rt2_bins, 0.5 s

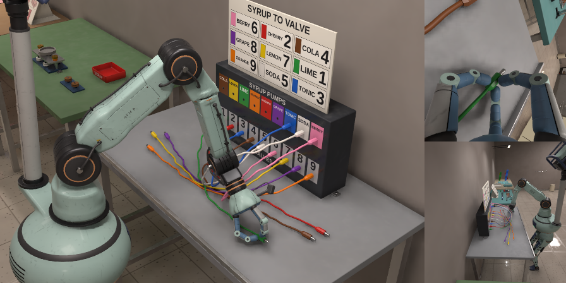R 373 -320 25, 0 -71 -70, -87 -34 35, 15, tips 0 -17 132, 12 8 131, -13 8 132. Base. Camera -477 -1204 1101, 52 68 -52, 79 -61 0

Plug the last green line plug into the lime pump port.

0 133 139 180 87 129 154 254 128 131 127 126 127 127 131 125 126 128 128 128
